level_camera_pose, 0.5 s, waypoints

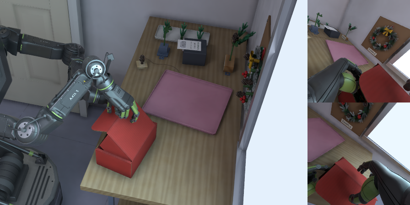R -64 1038 996, -8 100 3, 95 9 -30, 73, tips 15 3 124, 23 91 125, 6 91 126, -10 41 66, -21 39 60. L -34 1123 1094, 69 36 -63, -68 0 -74, 2, tips 15 -37 124, 24 -55 125, 7 -52 125, -10 -41 60, -22 -41 54. Base. Camera 2051, 4 70 71, 100 -5 0
R484760499492600503595509470073t500500500i500500500m500500500r500500500l500500500 L491781524569536437432500426002t500500500i500500500m500500500r500500500l500500500 B500500500

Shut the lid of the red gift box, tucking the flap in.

R479761498496600501591504459074 L491781524569536437432500426000t501497499i500501500m500502499r500500501l501500500
